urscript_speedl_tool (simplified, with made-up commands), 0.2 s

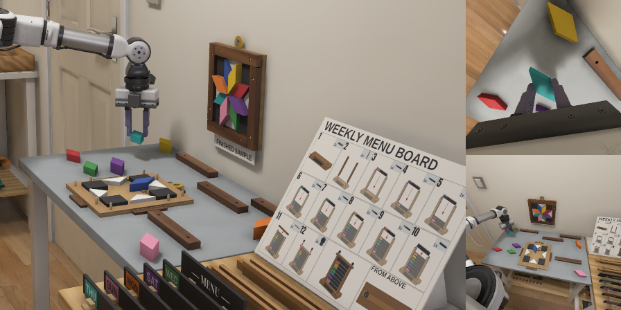R -240 522 2050, 1 100 1, 100 -1 -8, 33. Base. Camera 598, 1 27 96, 100 -4 0

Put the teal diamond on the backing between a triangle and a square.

speedl(in_tool([-0.273, 0.003, -0.012, 0.02, 0.03, -0.58]), a=5)
rq_move(194)
set_base([0.000, 0.000, 0.00])
